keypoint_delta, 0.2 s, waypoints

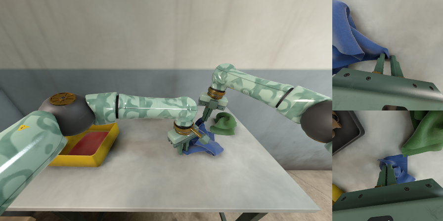R 190 317 443, -16 99 1, 95 16 -25, 2. L 70 389 313, 6 100 4, -87 7 -50, 18. Base. Head 0 32. Camera 1243, 0 52 85, 100 0 0

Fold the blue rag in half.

R500500500495500502504501500 L502502502504499501496500497 B500500500 E499500
